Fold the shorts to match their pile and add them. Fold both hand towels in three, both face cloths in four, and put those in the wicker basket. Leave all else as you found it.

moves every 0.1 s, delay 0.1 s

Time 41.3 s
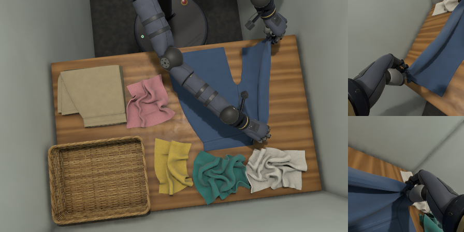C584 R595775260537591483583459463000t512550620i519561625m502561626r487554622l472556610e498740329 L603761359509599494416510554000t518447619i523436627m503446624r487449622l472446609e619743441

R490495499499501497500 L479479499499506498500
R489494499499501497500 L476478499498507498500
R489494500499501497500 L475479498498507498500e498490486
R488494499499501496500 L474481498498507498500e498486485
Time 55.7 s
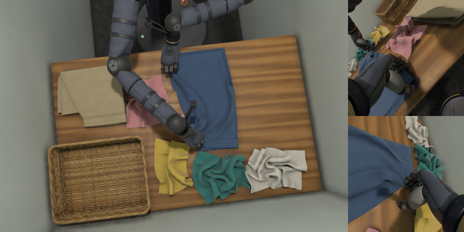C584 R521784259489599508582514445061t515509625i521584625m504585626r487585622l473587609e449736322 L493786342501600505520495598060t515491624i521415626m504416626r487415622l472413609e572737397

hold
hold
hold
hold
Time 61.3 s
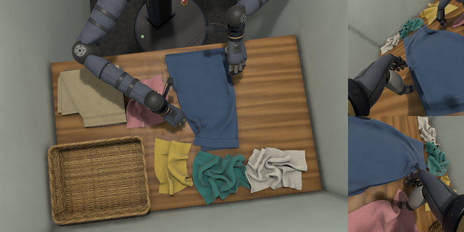C584 R499782281487599508585515449060t515509625i521584625m504585626r487585622l473587609e419726332 L560767333502599490481510598060t515491624i521415626m504416626r487415622l472413609e612729420

R483472509497515496500
R487474509498512497500
R492481507498509498500
R497490504499505499500
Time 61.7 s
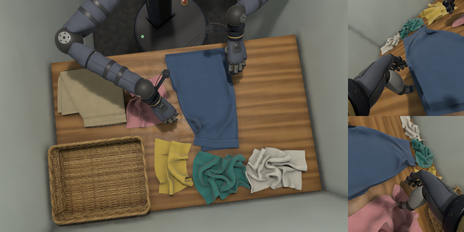C584 R493771284494600505574508433060t515509625i521584625m504585626r487585622l473587609e409715337 L560767333502599490481510598060t515491624i521415626m504416626r487415622l472413609e612729420

hold
hold
R500500500
R500500501t500496500i500505500m500504500r500505500l500501500 L500500499t500504500i500497500m500496500r500496500l500496500
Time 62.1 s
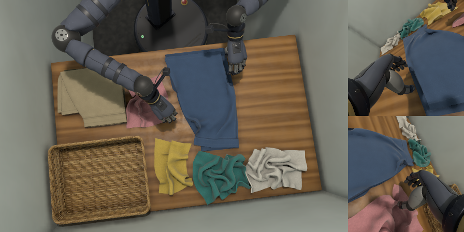C584 R493770285495600505572507431060t515509625i521584625m504585626r487585622l473587609e408712338 L560767333502599490481510598060t515491624i521415626m504416626r487415622l472413609e612729420

R503501504500502500500t500487500i500513500m500513500r500513500l500508498 L500501495500501500500t500512500i500488500m500488500r500488500l500490497
R508503507499505499500t500486500i500514500m500514500r500514500l500509497 L500503490501504500500t500515500i500486500m500486500r500486500l500489496
R513504512499508499500i500510500l500509497 L500506484501506500500t500511500l500492497
R517505515498510499500l500505498 L500507479502507500500l500496498e492497490
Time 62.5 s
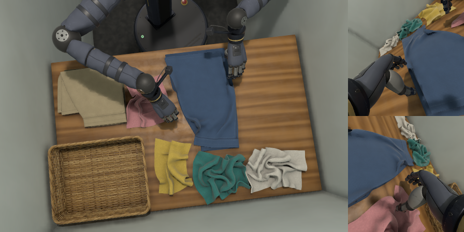C584 R495770287496600504568506427086t515497625i521597626m504597626r487598622l473595607e408713338 L560768330501600491485509598085t515503625i521403626m504404626r487403622l472403606e611729419

R519506516498512499500 L500508477502508500500e491494488
R519506516498512499500 L500507476502508500500e490497489
R519505516498511499500 L500507476502508500500e488499488
R519505517498511498500 L500508477502509500500e487499488
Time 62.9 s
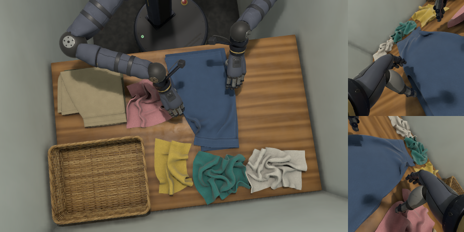C584 R503773294498600502555503416090t515495625i521599626m504599626r487599622l472599605e412718336 L560771320501600494496506600090t515506625i521401626m504401626r487400622l472401605e607727414

R518505517498512498500 L500507477501509500500
R518505516498511499500 L500507478501508500500
R515505513499509500500e518517492 L500506482501506500500
R511503509499507500500e514511494 L500504487501504501500
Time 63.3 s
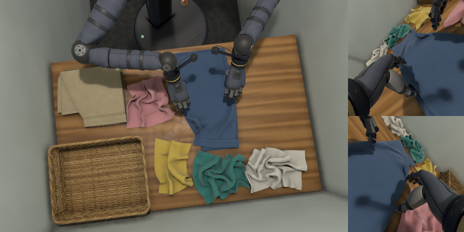C584 R511775301500600499540499409090t515495625i521599626m504599626r487599622l472599605e418728333 L560775310500600497509503600090t515506625i521401626m504401626r487400622l472401605e600727408

R505501505e507508498 L500502493
Re502503500
R500500501500500500500
hold
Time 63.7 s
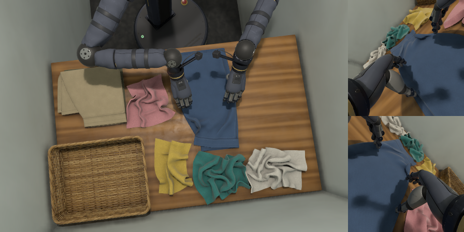C584 R513775302500600498536498407090t515494625i521599626m504599626r487599622l472599605e422731331 L560776308499600498512502599090t515506625i521401626m504401626r487400622l472401605e597727406

hold
R501500500
L501500501 B500500498
B500500497
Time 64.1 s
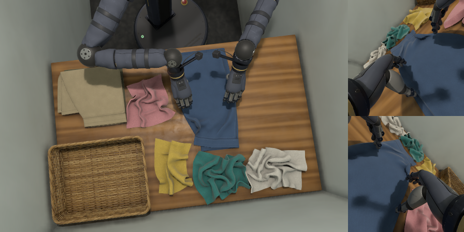C584 R513776302501600498536498407090t515495625i521599626m504599626r487599622l472599605e422731331 L560776308499600498511502599090t515506625i521401626m504401626r487400622l472401605e597727406

R501500500 L501500501 B500500496
R502500501500499500500 L502500501 B500500495
R504500501 L504500501 B500500494
R505500501500499500500 L504499502500499499500 B500500493
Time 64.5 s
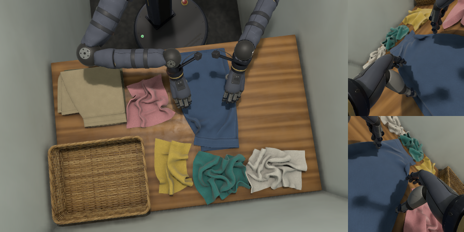C584 R512776302500600498535498407090t515494625i521599626m504599626r487599622l472599605e422732332 L559776307499600498513502599090t515506625i521401626m504401626r487400622l472401605e597727405

R506500501500499500500 L505499503 B500500492
R506500501500499500500 L506500503500499500500 B500500491
R507500501500498500500 L508500503500498500500 B500500490
R509500501 L509500504500498500500 B500500490
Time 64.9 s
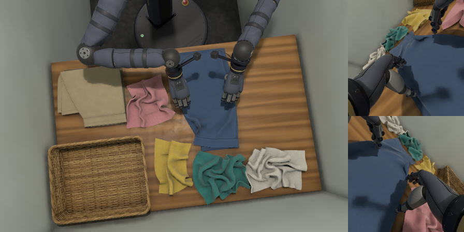C584 R511776302500600498535498406090t515495625i521599626m504599626r487599622l472599605e421733333 L558776307500600498513502599090t515506625i521401626m504401626r487400622l472401605e598727404

R510499501500498500500 L509500504500498500500 B500500489
R511499501500498500500 L510500505500498500500 B500500488
R511500502500498500500 L510500505500498500500 B500500486
R511500502500498500500 L511500505500498500500 B500500485
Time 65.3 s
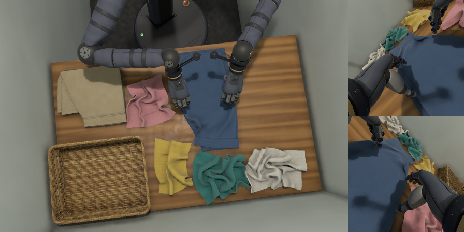C584 R510775302500600499534499406090t515495625i521599626m504599626r487599622l472599605e421736334 L557776306500600498514502599090t515506625i521401626m504401626r487400622l472401605e599727403

R512500501500497500500 L513500506500498500500 B500500485
R514500501500497500500 L514499506500497500500 B500500484
R516500502500497499500 L515500507500497500500 B500500483
R516500502500497500500 L515500507500497500500e511497507 B500500482
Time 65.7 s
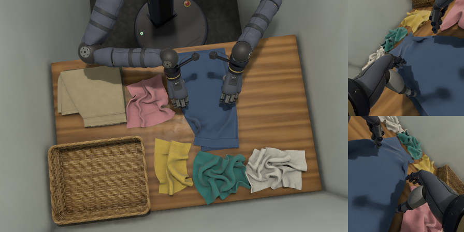C584 R509776302500600499534499406090t515494625i521599626m504599626r487599622l472599605e420738336 L556776306500600498515502599090t515506625i521401626m504401626r487400622l472401605e601728401

R516500502500497500500 L517500507501496500500 B500500482
R518499502500497500500 L517499507500496500500 B500500481
R518500502500496500500 L517500508500497500500 B500500480
R519500502499496500500 L518500509500497500500 B500500480
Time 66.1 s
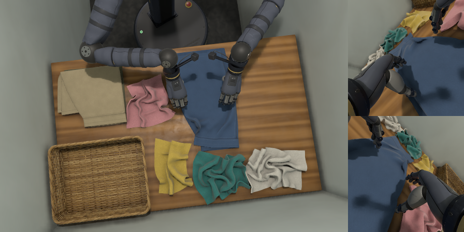C584 R508776302500600499533499406090t515494625i521599626m504599626r487599622l472599605e420741338 L555776305500600498515502599090t515506625i521401626m504401626r487400622l472401605e603727399

R520499502499496500500 L519500509500496500500 B500500479
R520500502500496500500 L520500509500496500500 B500500479
R520500502500496500500 L520500508501496500500 B500500478
R521500503500496499500 L520500508501496500500 B500500477
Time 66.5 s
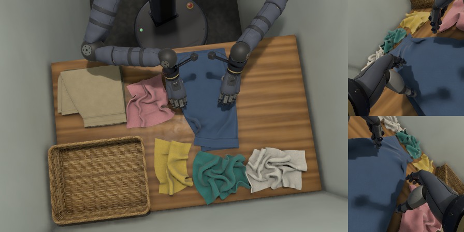C584 R507776302500600498533498405090t515495625i521599626m504599626r487599622l472599605e421744340 L555776305500600498516502599090t515506625i521401626m504401626r487400622l472401605e606728397

R522500502500496500500e516502493 L520500509500496500500 B500500477
R522500502500496500500 L522500510500496500500 B500500477
R523499503500495500500 L523499510500495500500e515497513 B500500476
R523500503500495500500 L523500510500495500500e515496513 B500500475
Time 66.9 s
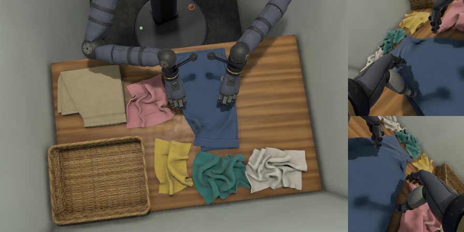C584 R507776302500600499532499405090t515495625i521599626m504599626r487599622l472599605e421745342 L554776305500600498516502599090t515506625i521401626m504401626r487400622l472401605e608728394

R523500502500495500500 L522500510500496500500 B500500475
R524500502500496500500 L523500510500496500500 B500500476
R525499502500495499500 L524500510500495500500 B500500475
R525499503500495499500 L524500510500495500500 B500500475
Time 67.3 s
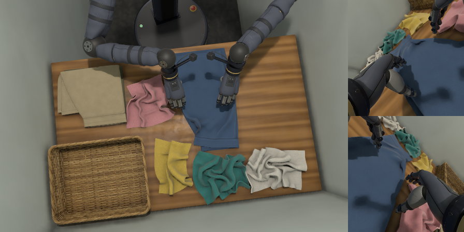C584 R506776302500600499532499405090t515494625i521599626m504599626r487599622l472599605e422747345 L554776305500600498517502599090t515506625i521401626m504401626r487400622l472401605e610727392

R524500503500495500500 L523500511501495500500 B500500475
R525500503499495500500 L524500511501495500500 B500500475
R525500502499495500500 L524500510500495500500 B500500474
R525500502500495500500 L525500510500495500500 B500500474
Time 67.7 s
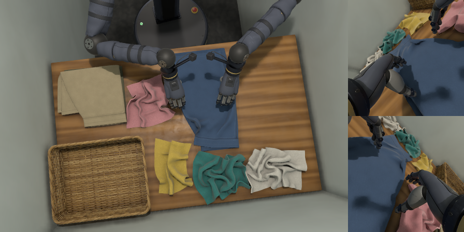C584 R506776302500600498532498405090t515494625i521599626m504599626r487599622l472599605e422748348 L553776305500600498517502599090t515506625i521401626m504401626r487400622l472401605e613727389

R525500502500495500500 L525500510500495500500e515495515 B500500475
R526500503500495500500 L525500511500495500500 B500500475
R526499502500495500500 L525499511500495500500 B500500475
R525499502500495499500 L524500511500495500500 B500500474
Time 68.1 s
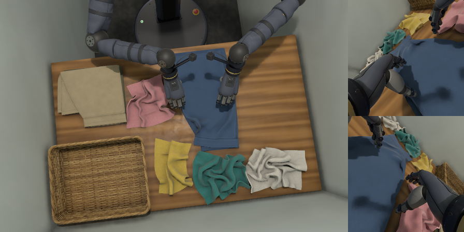C584 R506776302500600499532499405090t515495625i521599626m504599626r487599622l472599605e423748351 L553776305499600498517502599090t515506625i521401626m504401626r487400622l472401605e615726387

R524500503500495499500 L524500510501495500500 B500500475
R524500503500496500500e517497494 L524500510501495500500 B500500475
R525499502499495500500 L524500510500495500500 B500500476
R525499502499495500500 L524500510500495500500 B500500476
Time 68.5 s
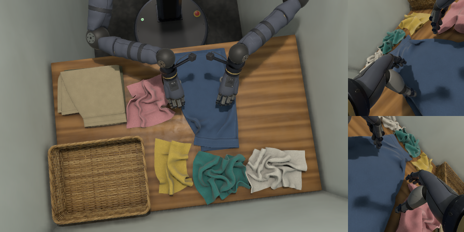C584 R505775302500600499531499405090t515495625i521599626m504599626r487599622l472599605e424748355 L553776305499600498517502599090t515506625i521401626m504401626r487400622l472401605e616726385

R525500502500495500500 L524500510500495500500 B500500477
R524500502500495500500 L523500510500496500500 B500500477
R523500502500496500500 L522500510500496500500 B500500477
R523500502500496500500 L522500510500495500500 B500500477
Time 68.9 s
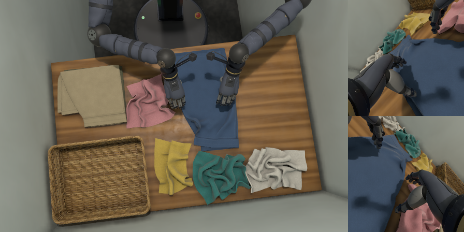C584 R506776302500600499532499405090t515494625i521599626m504599626r487599622l472599605e426747357 L553776305499600498517502599090t515506625i521401626m504401626r487400622l472401605e618725384

R522500502500495500500 L522499510500495500500 B500500478
R522500503500495499500 L522499509500496499500e512493515 B500500479
R522500503500496499500 L521500509501496500500e511492514 B500500480
R522500502500496500500 L521500509501496500500 B500500480
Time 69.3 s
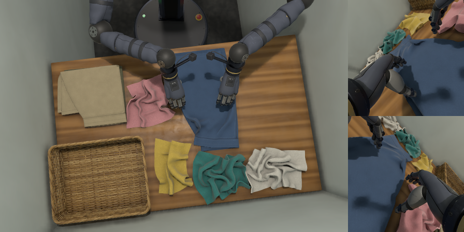C584 R506776302501600499532499405090t515495625i521599626m504599626r487599622l472599605e427747360 L553776305500600498517502599090t515506625i521401626m504401626r487400622l472401605e619723383

R520499501499496500500 L520500509500496500500 B500500480
R520499502499496500500 L519500508500496500500 B500500481
R519499502500496500500 L518500508500496500500 B500500482
R518500502500497500500 L518500508500496500500 B500500483
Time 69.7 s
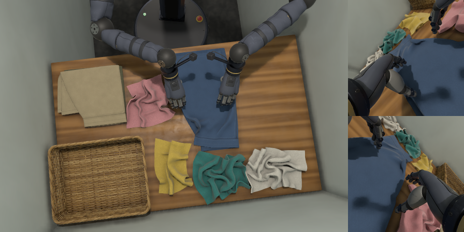C584 R506775302500600498532498405090t515494625i521599626m504599626r487599622l472599605e428746363 L554776305499600498516502599090t515506625i521401626m504401626r487400622l472401605e620721382

R518500502500497500500e511496497 L518500507500497500500 B500500484
R518500502500496500500e511495496 L517500507500497500500 B500500485
R517500501500496500500 L516500507500497500500 B500500486
R515500501500497500500 L515500507500497500500 B500500486
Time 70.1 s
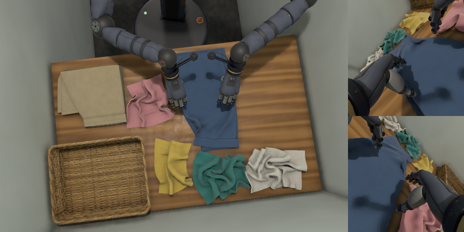C584 R507776302500600499533499406090t515494625i521599626m504599626r487599622l472599605e430745365 L554776305499600498516502599090t515506625i521401626m504401626r487400622l472401605e621719382

R514499502500498499500 L514499506500497500500 B500500487
R513500502500498499500 L513499505500497500500 B500500488
R513500501500497500500 L512500505500497500500 B500500489
R512500501 L511500505500498500500 B500500490
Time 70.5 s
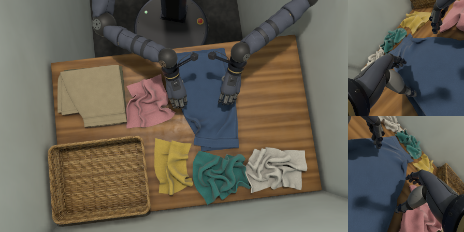C584 R508776302501600499533499405090t515494625i521599626m504599626r487599622l472599605e431744367 L555775305499600498515502599090t515506625i521401626m504401626r487400622l472401605e621718382

R511499501499498500500 L511500505500498499500 B500500491
R510500501500498500500 L510500505501498500500 B500500492
R509500501500498500500 L509500504501498500500 B500500493
R508500501500498500500 L508500503500498500500 B500500494
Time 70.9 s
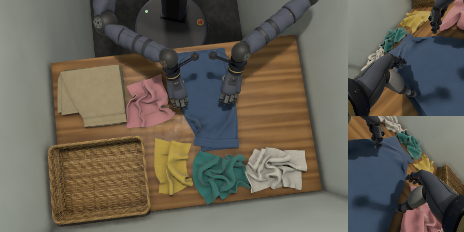C584 R509776302500600499533499406090t515494625i521599626m504599626r487599622l472599605e433744368 L556776306499600498515502599090t515506625i521401626m504401626r487400622l472401605e621716383

R507500501 L507500503 B500500495
R506500501500499500500 L506500503500499500500 B500500496
R505499501 L505500503500499500500 B500500497
R504499501500499500500 L504500502500499500500 B500500498
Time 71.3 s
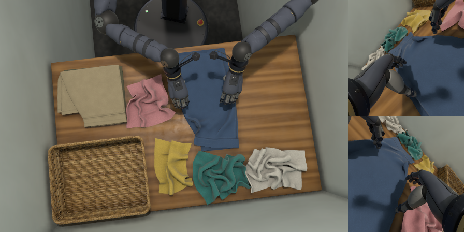C584 R509776302500600499534499406090t515495625i521599626m504599626r487599622l472599605e434743368 L557776306499600498514502599090t515506625i521401626m504401626r487400622l472401605e622715383

R503500500 L503499502
R503500500500499500500 L502499501
L502500501
R501500501 L502500501500499500500
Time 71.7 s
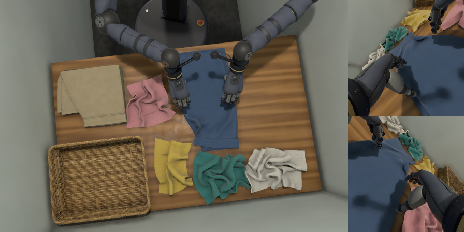C584 R511775302500600499535499406090t515495625i521599626m504599626r487599622l472599605e435743368 L558776307499600498514502599090t515506625i521401626m504401626r487400622l472401605e622715384

hold
hold
R500500500
hold
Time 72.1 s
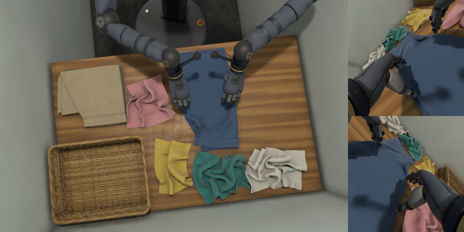C584 R511775302500600499535499406090t515494625i521599626m504599626r487599622l472599605e435743368 L558776307500600498513502599090t515506625i521401626m504401626r487400622l472401605e622714384

hold
R500503500 L500503500
R501506501e498497499 L500506501
R502510501e496494497 L501510501
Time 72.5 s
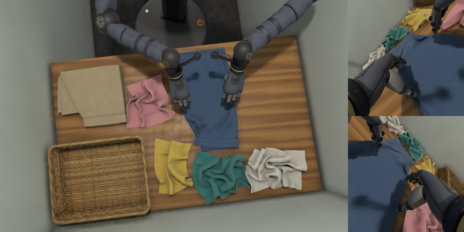C584 R511776302500600499535499406090t515495625i521599626m504599626r487599622l472599605e435743369 L558776307500600498513502599090t515506625i521401626m504401626r487400622l472401605e622714384

R502512500e496493497 L501512501
R503514501500499500500e497493497 L501514502
R503513501e497492497 L500514502500499500500
R502513501e498495498 L501513501
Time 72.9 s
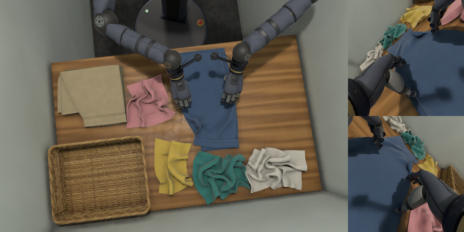C584 R512782303500600499536499407090t515495625i521599626m504599626r487599622l472599605e434740367 L559782308500600498513502599090t515506625i521401626m504401626r487400622l472401605e622715384

R501511500500500499500e498497499 L501511500
R501508500e498496499 L500508500
R500505500e499496499 L499506500
R500504500e499496499 L500504500
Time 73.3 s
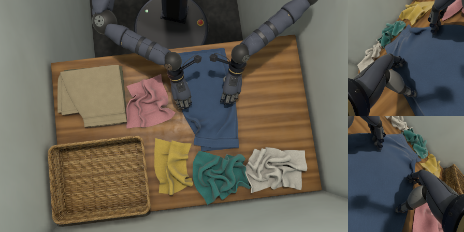C584 R513786303501600499536498407090t515495625i521599626m504599626r487599622l472599605e433738366 L559786307500600498512502599090t515506625i521401626m504401626r487400622l472401605e622717384

R500504500e500496498 L500504501
R500504500e499497499 L500504501
R500503500 L500503500
L500502500
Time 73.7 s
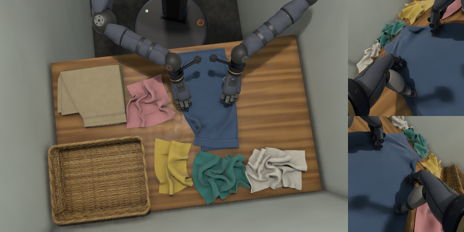C584 R513788303501600499536498407090t515494625i521599626m504599626r487599622l472599605e433737366 L559788308500600498512502599090t515506625i521401626m504401626r487400622l472401605e622717383

hold
hold
R500502500
Rt500502500i500497500m500498500r500498500l500499500 L500502500t500497500i500502500m500502500r500502500l500499499
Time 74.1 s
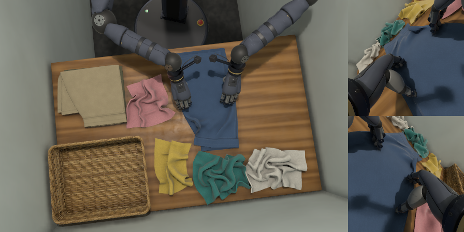C584 R513788303501600499536498407090t515494625i521599626m504599626r487599622l472599605e433737366 L559788308500600498512502599090t515506625i521401626m504401625r487400622l472401605e622717383

R500502500t501517502i500492501m500496500r500495500l500497501 Lt500483502i500508501m500504500r500505500l500504502
Rt502537500i499482502m500490500 Lt501465501i499517502m500509500r500505500
Rt503548496i499476501m500487500r500496500l499499501 Lt502455497i499523501m500513500r500505500l500505503
Rt503542493i499480499m500488499r500496500l499500500 Lt503460494i499520500m500512500r500504500l500504502
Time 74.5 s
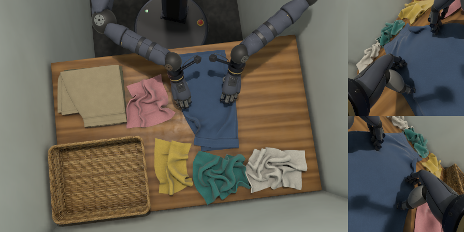C584 R513788303501600499536498407064t515512626i521588627m504593626r487595622l473593608e433737366 L559788308500600498512502599065t515489626i521412627m504406625r487405622l472404606e621717383

Rt502529490i500477495m500483498r500492500l499496501 Lt502474492i500517497m500513499r500506500l500506502
Rt501517490i500480494m500480497r500489500l500493501 Lt502480490i500521494m500521497r500509500l500506502
R499502501t499499499i500491498m500489500r500494500l500496501 Lt500498498i500510497m500512499r500505500l500503501
Rt498484505i500501500m500497501r500491500l500494501 Lt498514503i500500499m500506500r500510500l500506501
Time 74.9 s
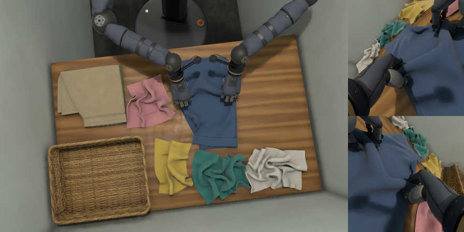C584 R513788302501600498536498407008t518547617i520567624m504572623r487585622l472588609e433737366 L559788307499600498512502599010t518454618i521432624m504426624r487413622l472410609e621717383

Rt498465507i501516502m500512502r501500500l500499500 Lt497535506i500484501m500488501r500501500l500502500
Rt498475505i501508501m500503501r500491500l500495501 Lt498524505i501493501m500498501r500510500l500506501
Rt499474502i501515501m500511501r500502500l500501500 Lt499525502i501485501m500489501r500499500l500501500
Rt499487500i500506500m500503500r500497500l500497500 Li501493501m500497501r500502500l500504500
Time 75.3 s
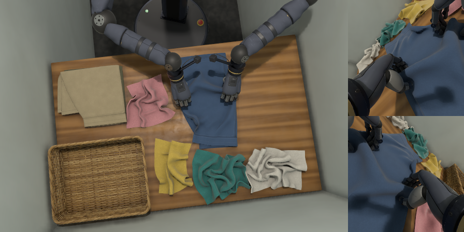C584 R513788303501600498536498407042t515520624i521576625m504578625r488580622l472584610e433737366 L559788308500600498512502599043t515481624i521423625m504422625r487420622l472415610e622717383

Rt500482500i500513500m500510500r500506500l500503499 Lt500517500i500488500m500490500r500494500l500497499
Rt500489500i500507500m500505500r500502500l500500499 Lt500510500i500494500m500495500r500498500l500499500
Rl500501500
Rt501503500i500501500r500497500l500497500 Lt501488500i500504500m500503500r500505500l500505500
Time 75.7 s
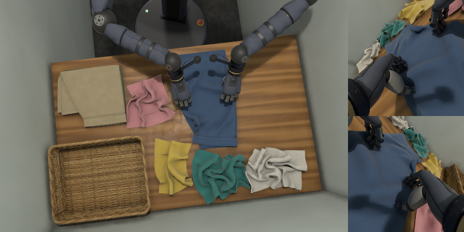C584 R513788303501600499536498407067t515504624i521586626m504586625r488583622l472585609e433737366 L559788308500600498512502599067t515495624i521413626m504415625r487417622l472414609e622717383

Rt502527497i500488499m500494499 Lt502469496i499515499m500509499
Rt503545491i500478497m500488498 Lt504453489i499524497m500513498
Rt504549486i499475496m500485498r500498500l500499500 Lt504456486i499524496m500514497r500503500l500503500
Rt503531489i499481496m500486498r500492500l500492500 Lt502476491i500517496m500513498r500508500l500508500
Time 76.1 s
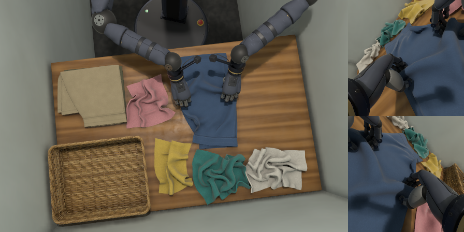C584 R513788303501600499536498407026t516534621i521571624m504578624r488580622l472582609e433737366 L559788308500600498512502599020t517462619i521430624m504425624r487422622l472419609e622717383

Rt501508498i500489498m500489499r500488500l500488500 Lt500497500i500509498m500510499r500511500l500511500
Rt499495503i500493499m500493500r500487500l500487500 Lt498507505i500505500m500505501r500511500l500510500
Rt499491505i500496500m500496501r500491500l500491500 Lt498510505i500503500m500503501r500508500l501508500
Rt498490505i500498501r500494499l500494500 Lt498510505i500501501m500502501r500506500l501505500
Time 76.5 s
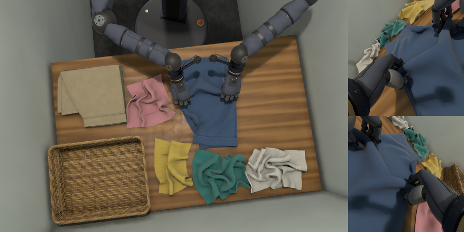C584 R513788303501600498536498407007t517544618i521565624m504567624r488568622l472569609e433737366 L559788308500600498512502599008t517457619i521435624m504434624r487432622l472431609e622717383

Rt499491504i500500501r500496499 Lt499508503m500502501r500505499l500504500
Rr500496500l500497500 Lt499506502i500499501
Rt499495501m500498500r500497500l500497500 Lr500503499l500503500
Rm500498501 Lt499503501
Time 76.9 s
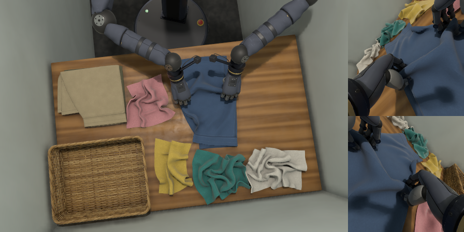C584 R513788303501600498536498407015t516535623i521564625m504566624r487562622l472565609e433737366 L559788308500600498512502599016t516466623i521435625m504435625r487437621l472435609e622717383

Rt499496501m500499501 L500502500500500500500t499503501
Rt500496501i500501500
Ri500501501r500499500 Lr500501500
hold
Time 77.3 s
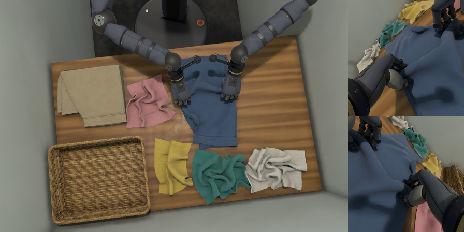C584 R513788303501600498536498407018t515532623i521564624m504565625r488561621l472563609e433737366 L559788307500600497512503599018t515468623i521435625m504435625r487438621l473437609e622717383

Rt500497501 Lt500502500
R500503500500500500500t500494501i500504500m500503500r500505500l500504501 L500502501500500500500t500506501i500496501m500497501r500496501l500495500
R500503500499500500500t500493501i500505500r500508500l500507500 L500503501499500500500t500507501m500496500r500493500l500493500
Rt500491501i500507500m500506500r500511500l500510500 Lt500509501i500494500m500494500r500490500l500490500
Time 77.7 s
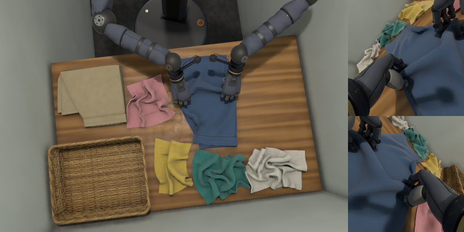C584 R513788303501600498536498407020t515530624i521565625m504566625r488563621l472565610e433737366 L559788308500600497512503599021t515470624i521433625m504434625r487437622l473435609e622717383

R499503500499500500500t500497501i500501501m500500501r500503500l500503499 L500503500499500500500t500503501i501500500m500499500r500497500l500497500
Rt500498501 Lt500502501m500501501
R500503500499500499500t500509498i500496499m500497499r500494500l500495500 L500503500499500500500t500497500i500504500m500504500r500505500l500505500
R500504500t502525492i500487496m500492497r500494500l501495500 Lt500496500i500505500m500505500r500506500l500505500
